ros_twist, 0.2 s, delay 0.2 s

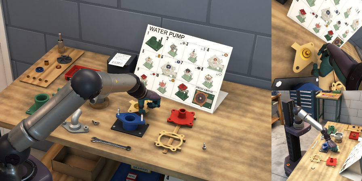R 675 -109 28, 3 -5 -100, 100 -7 3, 21, tips 17 22 107, 17 72 107, 6 43 74, -10 40 65, -22 39 59. Base. Camera -594 -1039 1187, 65 51 -56, 63 -78 2

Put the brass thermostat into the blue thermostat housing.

twist: {linear: {x: 0.001, y: 0.002, z: 0.061}, angular: {x: 0.00, y: 0.00, z: 0.00}}
gripper: {position: 0.021}
thumb: {thumb_x: 0.000, thumb_y: 0.000, thumb_z: 0.000}
index: {index_x: 0.000, index_y: 0.000, index_z: 0.000}
middle: {middle_x: 0.000, middle_y: 0.000, middle_z: 0.000}
ring: {ring_x: 0.000, ring_y: 0.000, ring_z: 0.000}
little: {little_x: 0.000, little_y: 0.000, little_z: 0.000}
cmd_vel: {linear: {x: 0.000, y: 0.000}, angular: {z: 0.00}}
